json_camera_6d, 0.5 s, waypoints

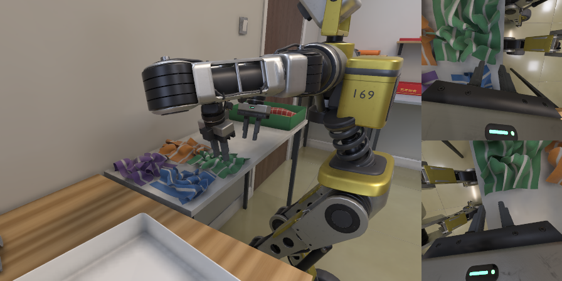R 146 -16 964, -14 98 16, -85 -20 49, 30. L 33 45 824, 18 85 50, 66 27 -70, 31. Base. Camera 413, 1 -94 -35
{"right": {"position": [0.146, -0.016, 0.964], "rotation": [-0.514, 0.064, -0.855, -0.847, -0.197, 0.494], "gripper": 0.030}, "left": {"position": [0.033, 0.045, 0.824], "rotation": [0.726, -0.459, 0.513, 0.663, 0.270, -0.698], "gripper": 0.031}, "base": [0.000, 0.000, 0.000]}

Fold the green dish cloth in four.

{"right": {"position": [0.131, 0.007, 0.941], "rotation": [-0.530, 0.043, -0.847, -0.834, -0.205, 0.512], "gripper": 0.030}, "left": {"position": [0.036, 0.051, 0.825], "rotation": [0.735, -0.454, 0.504, 0.653, 0.273, -0.706], "gripper": 0.031}, "base": [0.000, 0.000, 0.000]}
